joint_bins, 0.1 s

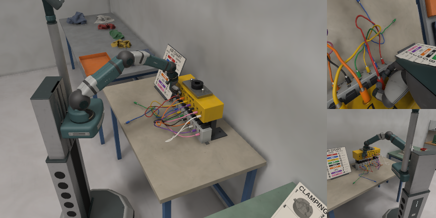R joints -37 57 64 42 -97, 628 387 1012, 60 -29 -74, -41 68 -60, 2, tips 22 35 106, 19 57 108, 6 46 62. Torso joints 749. Base. Camera 516 -1315 2060, 0 83 -56, 100 0 -1

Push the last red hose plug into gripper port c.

128 128 127 129 128 0 128 122 131 127 134 132 128 128 128 128 128 128 128
